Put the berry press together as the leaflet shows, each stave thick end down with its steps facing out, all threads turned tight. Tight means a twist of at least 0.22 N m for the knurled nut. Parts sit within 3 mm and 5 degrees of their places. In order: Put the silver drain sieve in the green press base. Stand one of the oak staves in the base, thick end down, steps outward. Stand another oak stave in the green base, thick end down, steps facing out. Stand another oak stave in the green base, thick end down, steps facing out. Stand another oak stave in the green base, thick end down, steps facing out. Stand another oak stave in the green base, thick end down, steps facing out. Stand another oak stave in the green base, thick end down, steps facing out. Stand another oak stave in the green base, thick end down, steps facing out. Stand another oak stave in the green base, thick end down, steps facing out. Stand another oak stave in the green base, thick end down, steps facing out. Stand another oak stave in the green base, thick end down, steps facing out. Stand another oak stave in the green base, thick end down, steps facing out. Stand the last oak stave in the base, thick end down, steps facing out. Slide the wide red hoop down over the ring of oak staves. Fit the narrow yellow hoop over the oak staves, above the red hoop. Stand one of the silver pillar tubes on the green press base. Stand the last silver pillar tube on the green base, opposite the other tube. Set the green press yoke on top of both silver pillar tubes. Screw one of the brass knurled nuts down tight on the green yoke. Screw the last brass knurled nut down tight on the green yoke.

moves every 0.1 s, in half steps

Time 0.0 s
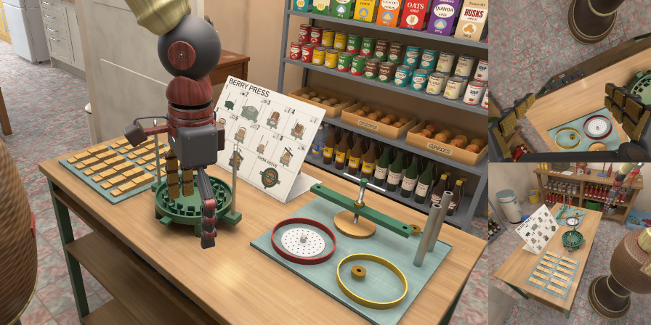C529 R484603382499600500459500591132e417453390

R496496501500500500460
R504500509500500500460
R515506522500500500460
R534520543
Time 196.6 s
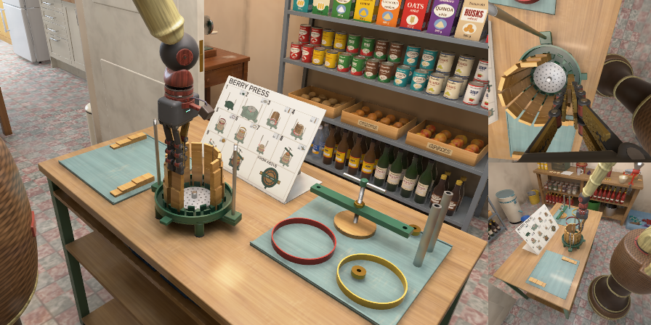C529 R465623464495600503448500415007e420465433

R497496499499500498500
R497498499
R496502500499500496500
R493506503496502495500
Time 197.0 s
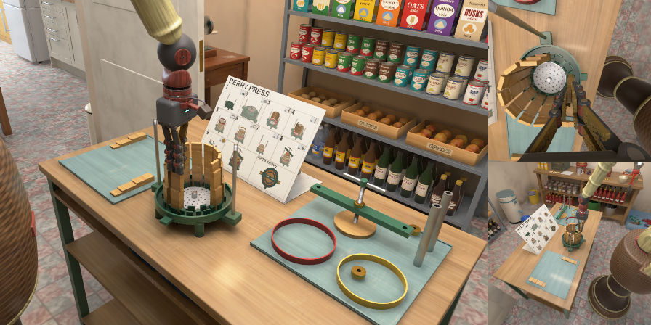C529 R465624464497600502448500415007e420465434

R493504503496502495500
R494502500
R495500498499500498512
R497500497
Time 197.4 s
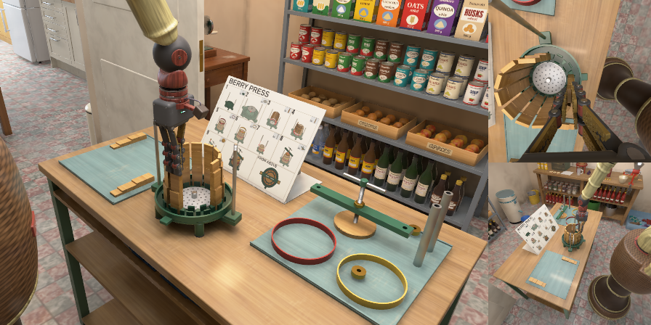C529 R464625465499600500447499415007e419465435

hold
hold
R499496498
hold
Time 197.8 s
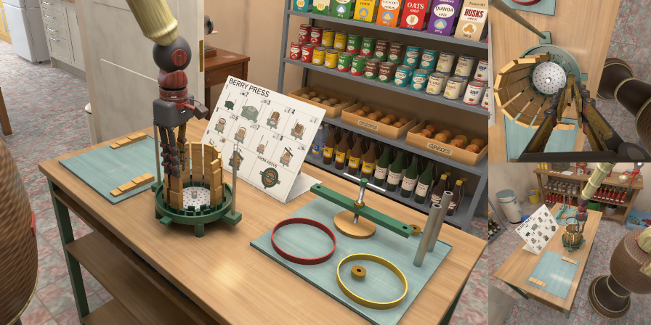C529 R464625465499600500447499415019e419465436

R499490496
R499478496
R497460499500500500525
R495446504500502500500
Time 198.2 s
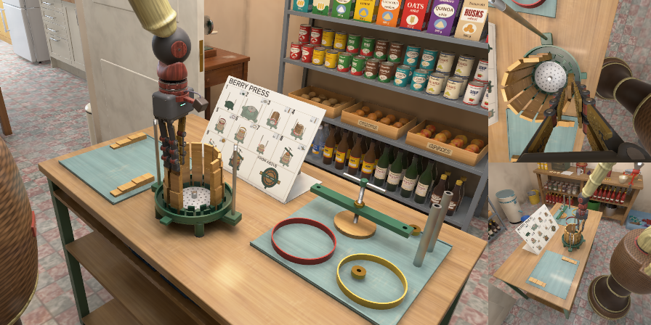C529 R464620465499600500447499415019e417462434

R484444519501508502500
R471450541501518502500
R458466568501530504500
R446482592503540503500
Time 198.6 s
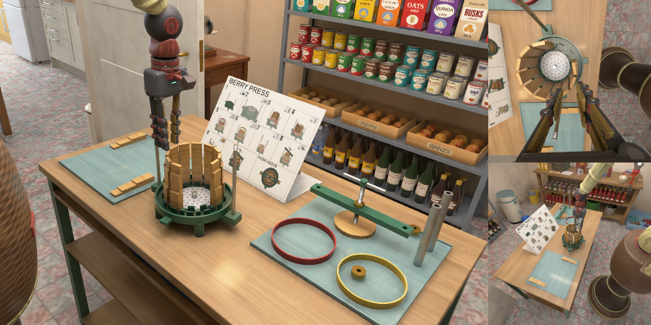C529 R457611477498600501433499426033e409457436

R437500607506550504500
R434510612506556504500
R434518612506558504500
R434522610508560503500
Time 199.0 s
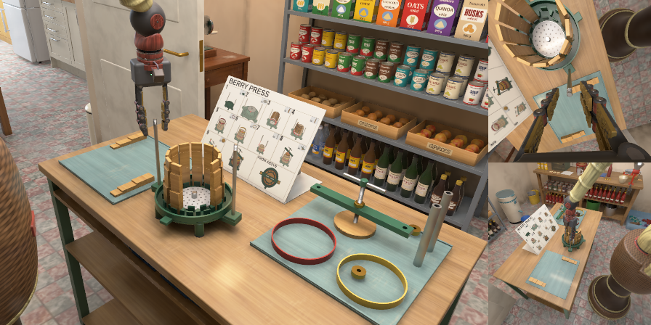C529 R443614502498600504409500459044e403460448

R433526608510560503500
R435530609510562503500
R435534609510562503500
R437536608509562501500
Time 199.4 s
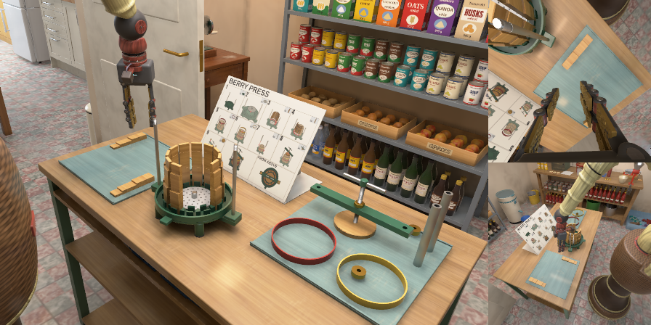C529 R428621526501600510400500505044e397467462

R437540607508560499500
R436542605508560499500
R435546603508558499500
R437550602508554499500
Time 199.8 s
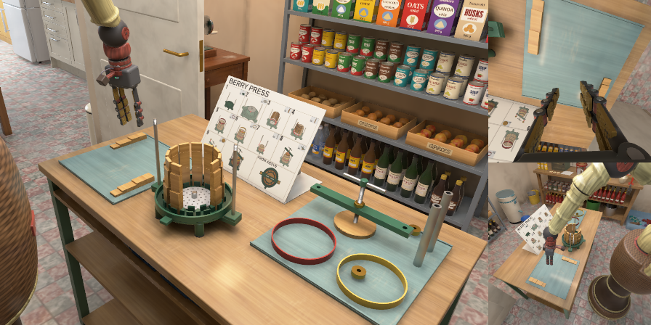C529 R414632550507599512412501548044e389478477

R439556601507546497500
R440560599506538498500
R443564589506526498500
R448566581
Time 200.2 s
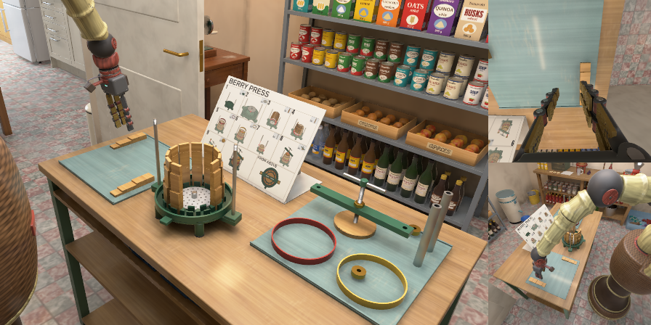C529 R402646571512599511426501568044e380495492

R460556561504502500500
R475540534
R489520515
R496506501
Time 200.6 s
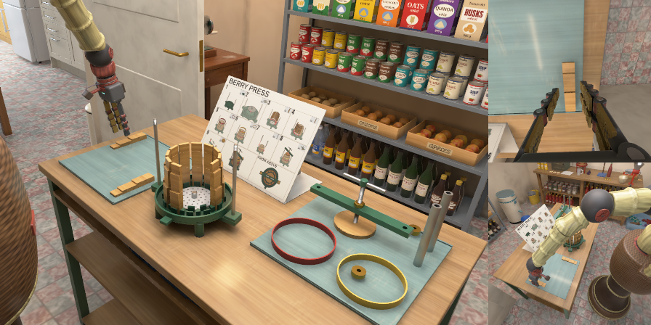C529 R397654578512598512427500568044e376507498

hold
hold
hold
R503508501
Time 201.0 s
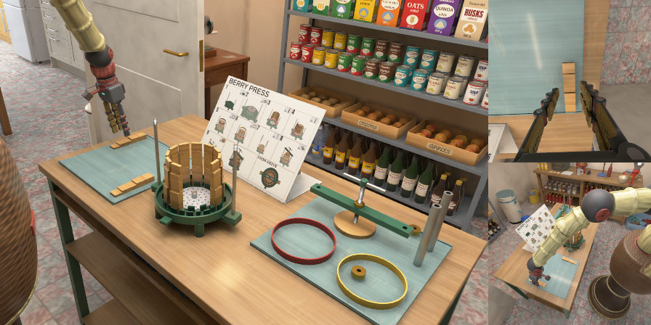C529 R397654578512598513426500568044e376507498

R503520503
R503532503
R503536503
R504528500
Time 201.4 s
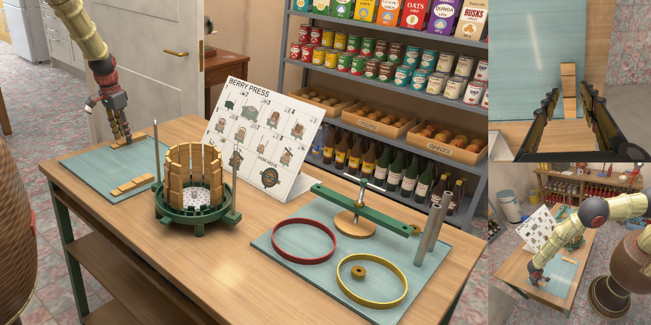C529 R398662580512599513427500568044e377514500

R502518499500500500474
hold
hold
R499494498
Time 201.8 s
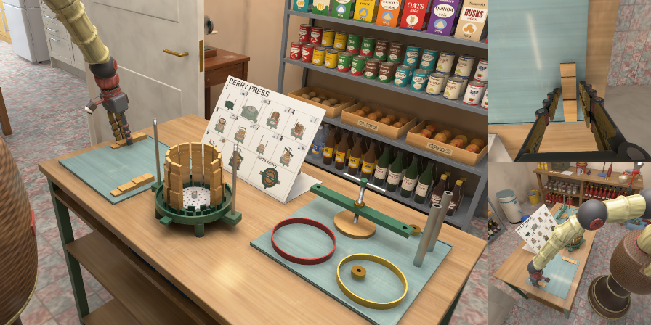C529 R398664580512599513427500568036e377516500

hold
hold
hold
hold
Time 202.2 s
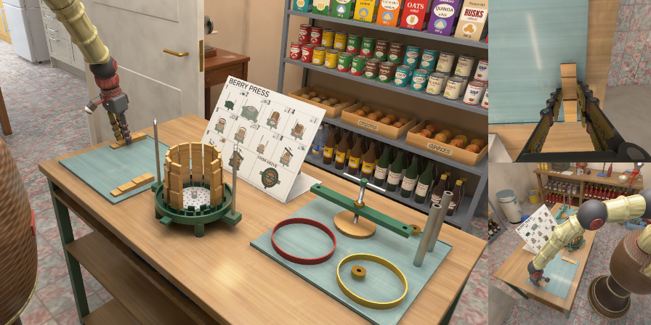C529 R398664580512599513427500568028e378517501

R499494498
R499482496
R500468494500498500500
R503456480492492497500
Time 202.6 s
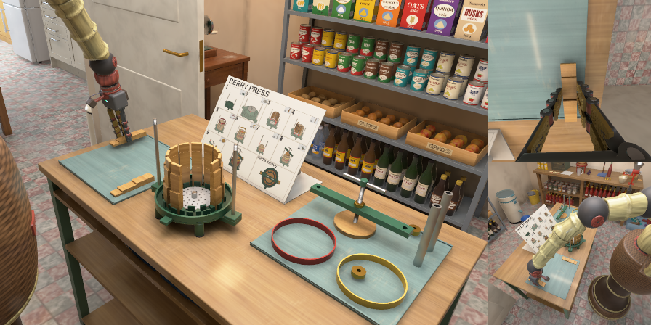C529 R399660579512599512426501567028e377514500

R504454460480484493500
R507454446467470487500
R509458434455458483500
R509462434448454482500
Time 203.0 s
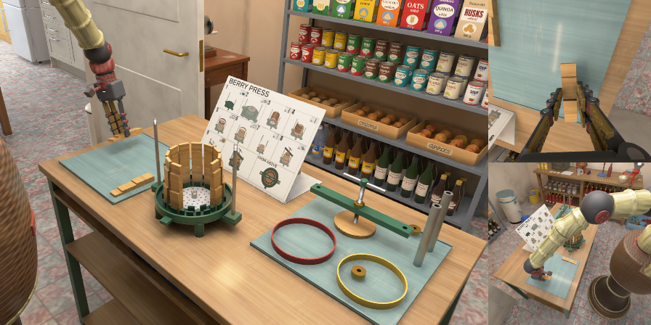C529 R400651567521597490413523543028e375508499

R509466434447454480500
R509468436447452480500
R511470435447452480500
R510470438447452480500
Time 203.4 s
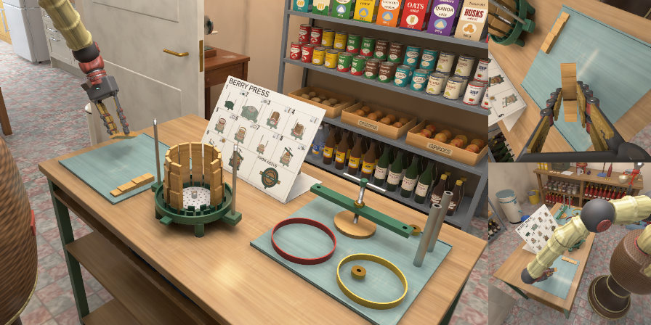C529 R403645554542584466410543497028e368511502

R510472438447452480500
R511474440449452479500
R511476440449452479500
R509480436447452480500
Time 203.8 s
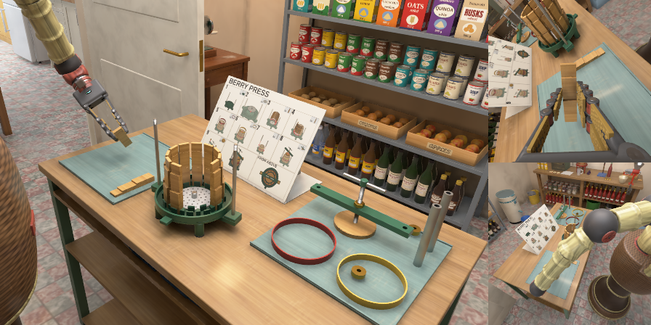C529 R405640542566562458426544449028e360514503

R509482436447452480500
R509484436449452479500
R510488434449452479500
R510498434449452479500
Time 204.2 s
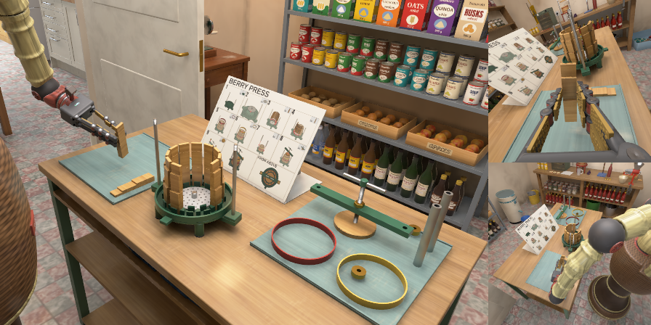C529 R408637528588536467457525413028e352518502

R511510435451454480500
R508524443457460483500
R506536455465468488500
R502534471480482493500
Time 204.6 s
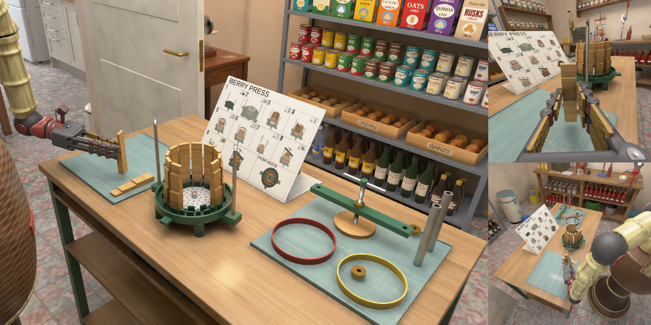C529 R410644517597518485485501401028e346527502

R501524487
R500512496
hold
R499496496
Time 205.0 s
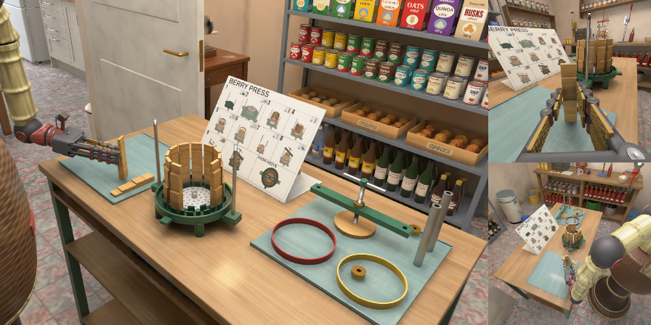C529 R410646517597518486485500401028e346532502

hold
hold
hold
R499502498
R499508498500498500500
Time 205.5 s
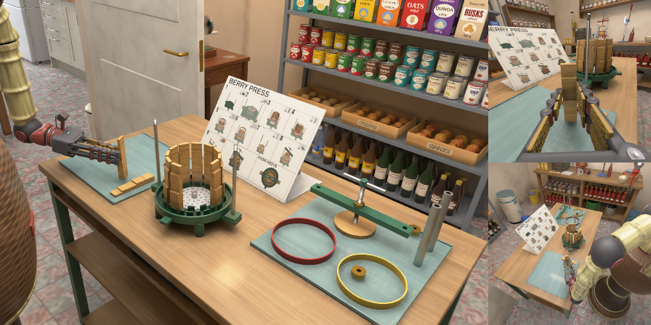C529 R410647517597518486485500401028e346532502

R499510498
R499510496500500500513
hold
hold
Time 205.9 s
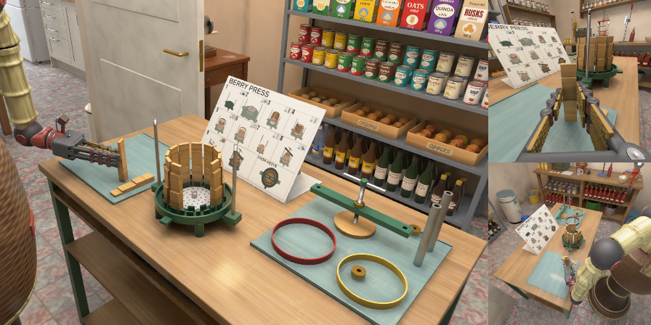C529 R410649517598517486486500401028e345534502

hold
hold
hold
hold
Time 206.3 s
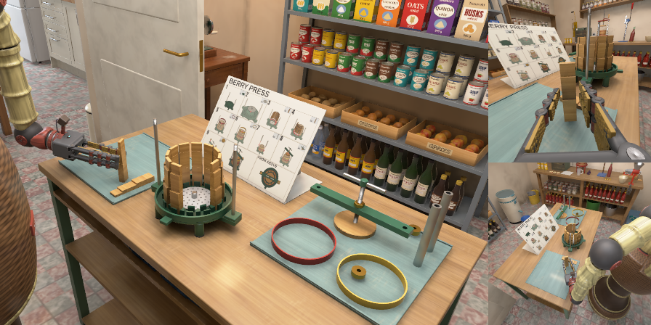C529 R410649517597518486486500401041e346534502

hold
R497496497
R487494499
R475492501
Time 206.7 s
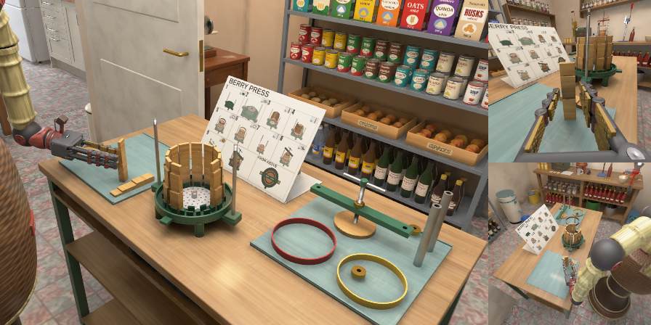C529 R408649517597518486486500401041e345534502

R462484502506506504500
R458476502514514509500
R464466501527528519500
R475458497537540528500
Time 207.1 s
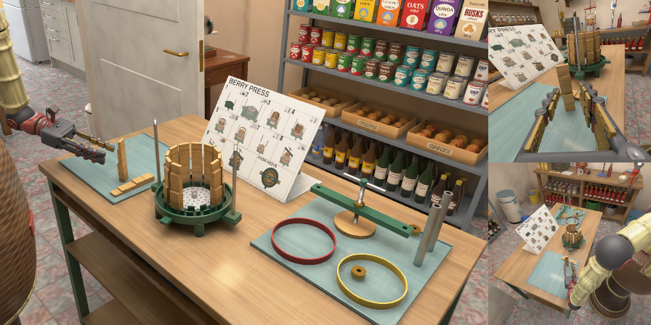C529 R400644517592530476471512405041e341526501

R488452496543544533500
R498452494543546533483
R504454494544548534500
R509456494544548534500
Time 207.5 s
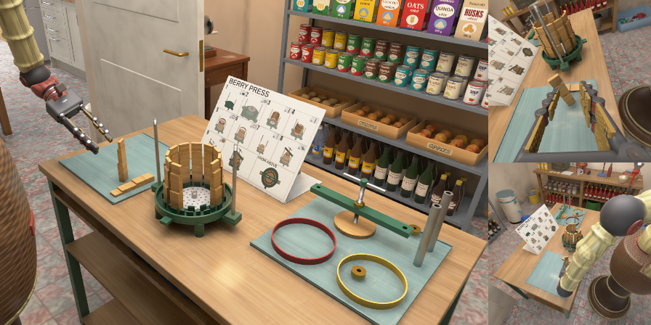C529 R399635517570561463437528427041e352501496

R514458497544548534500
R518462497544548534500
R522464496544548534500
R528466495543548533500
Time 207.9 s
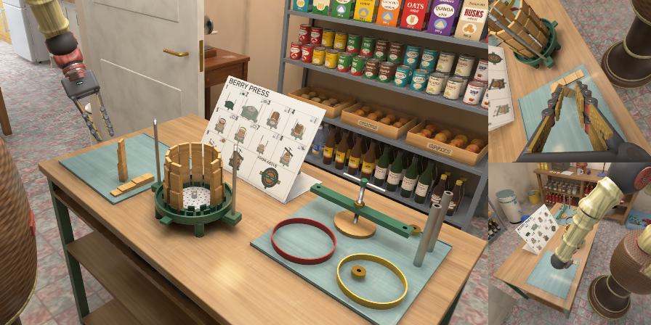C529 R404628516538587468410526464024e368480484

R533472496543548533500
R536478494544546534500
R539490495543544533500
R542500497539540528500
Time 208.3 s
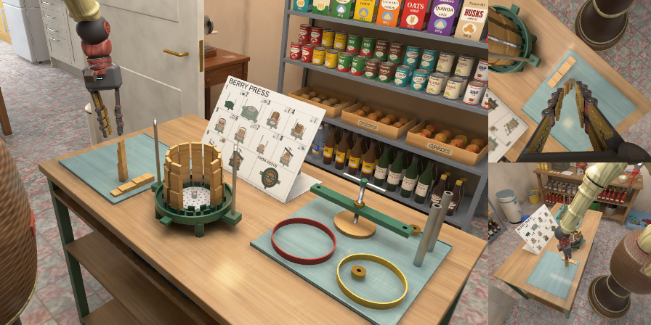C529 R411625516508599490400508503024e384468471

R531508496527528519500
R518510497515516511500
R506506498
R501498497503502501500
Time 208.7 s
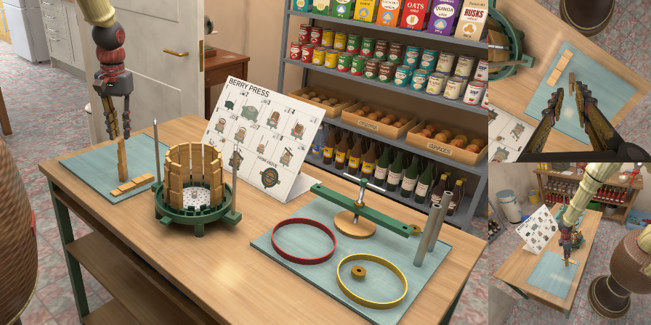C529 R415628516500600500401500514024e391468467

R499496496
hold
hold
hold
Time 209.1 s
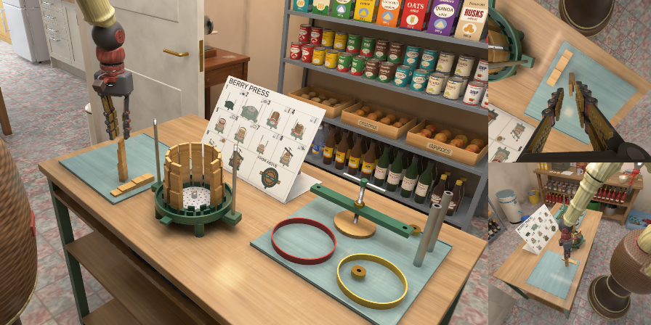C529 R415628516500600500401500514024e392467466

R499506498
R496514501
R496524501
R496530500
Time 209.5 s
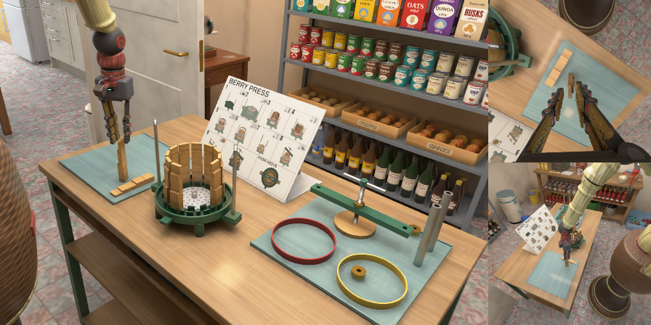C529 R415632516500600500401500514024e392470469

R497526499
R499514498500500500476
R499504498
hold
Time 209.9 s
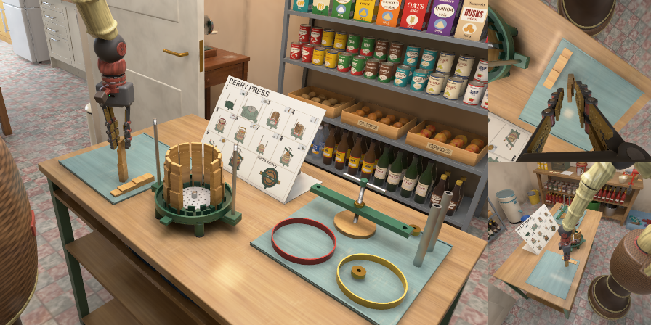C529 R415636517500600500401500514024e393473471

R499496496
hold
hold
hold
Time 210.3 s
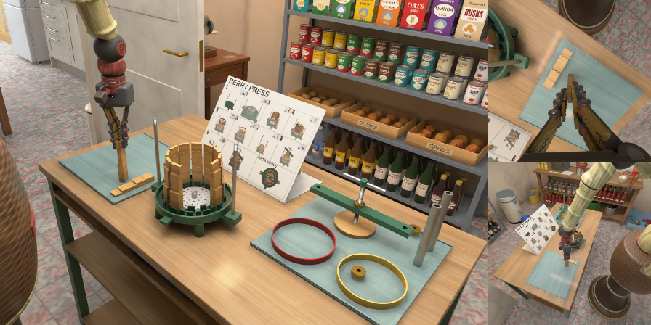C529 R415636517500600500401500514007e393473471

hold
R499494498
R499482498
R501464497502498499500
